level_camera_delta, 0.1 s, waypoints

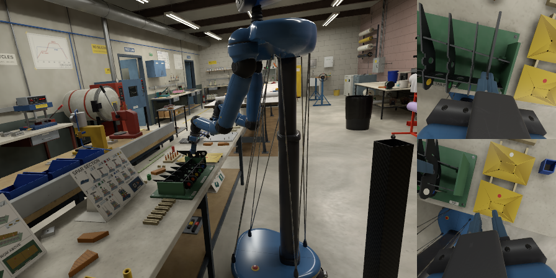R -10 431 1832, -33 94 -6, -17 0 99, 26. L -151 508 1643, -20 98 5, 26 1 96, 4. Base. Camera 1434, -2 25 97, 100 9 0

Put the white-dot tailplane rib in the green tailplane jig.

R500500499500501499500 L507510522500501499496 B500500500
